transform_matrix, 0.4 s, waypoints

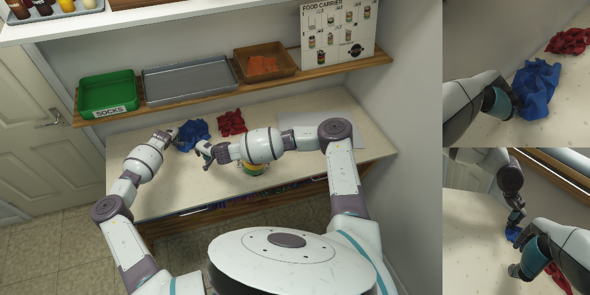R 751 27 926, 16 6 -99, 92 37 17, 42, tips 21 27 153, 30 89 155, 6 90 155. L 940 150 852, 8 -2 -100, -95 30 -8, 0, tips 21 -49 155, 30 -66 156, 5 -62 155. Base. Camera 19 110 2036, 56 -14 -81, -27 -96 -2
right matrix: -0.371 0.915 0.158 0.751 0.929 0.365 0.064 0.027 0.001 0.170 -0.985 0.926; gripper: 0.042; thumb: 0.021 0.027 0.153; index: 0.030 0.089 0.155; middle: 0.006 0.090 0.155
left matrix: -0.301 -0.950 0.077 0.940 -0.953 0.301 -0.020 0.150 -0.004 -0.079 -0.997 0.852; gripper: 0.000; thumb: 0.021 -0.049 0.155; index: 0.030 -0.066 0.156; middle: 0.005 -0.062 0.155
base: 0.000 0.000 0.000

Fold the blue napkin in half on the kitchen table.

right matrix: -0.371 0.916 0.157 0.751 0.929 0.365 0.063 0.027 0.001 0.169 -0.986 0.925; middle: 0.006 0.089 0.155
left matrix: -0.302 -0.950 0.075 0.940 -0.953 0.301 -0.020 0.149 -0.003 -0.077 -0.997 0.849; thumb: 0.024 -0.081 0.142; index: 0.029 -0.045 0.147; middle: 0.007 -0.052 0.150
